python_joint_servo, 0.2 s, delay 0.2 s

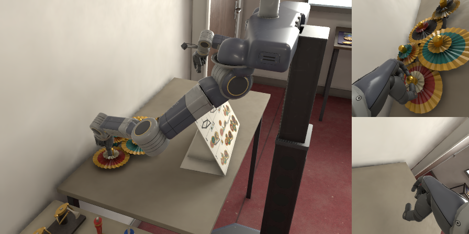R joints 86 59 -85 101 26 -86 67, 437 -479 1001, -1 1 -100, 53 -85 -1, 22, tips 17 21 106, 17 73 107, 7 43 74, -10 40 66, -21 39 60. L joints 35 57 -88 52 92 -44 -51, 591 154 849, -1 0 -100, -58 82 1, 12, tips 18 -28 106, 18 -65 107, 7 -45 62, -10 -42 56, -22 -42 51. Torso joints 683. Base. Camera -148 1166 1735, 34 -79 -50, -92 -40 0
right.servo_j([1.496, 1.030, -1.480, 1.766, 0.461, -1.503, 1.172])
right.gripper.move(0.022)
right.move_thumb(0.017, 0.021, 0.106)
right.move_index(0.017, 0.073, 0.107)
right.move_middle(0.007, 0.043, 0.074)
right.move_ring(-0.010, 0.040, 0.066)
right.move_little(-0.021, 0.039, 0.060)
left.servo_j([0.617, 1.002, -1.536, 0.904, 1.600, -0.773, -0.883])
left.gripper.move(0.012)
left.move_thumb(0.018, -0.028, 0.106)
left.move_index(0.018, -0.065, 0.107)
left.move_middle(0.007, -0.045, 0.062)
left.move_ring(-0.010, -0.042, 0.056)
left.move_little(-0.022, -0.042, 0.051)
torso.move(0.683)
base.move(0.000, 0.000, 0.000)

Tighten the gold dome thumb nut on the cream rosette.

right.move_middle(0.007, 0.044, 0.073)
left.servo_j([0.397, 1.048, -1.355, 0.528, 1.812, -1.120, -1.546])
left.gripper.move(0.000)
left.move_thumb(0.018, -0.036, 0.104)
left.move_index(0.018, -0.059, 0.105)
left.move_middle(0.007, -0.045, 0.063)
left.move_ring(-0.011, -0.042, 0.056)
left.move_little(-0.021, -0.042, 0.051)
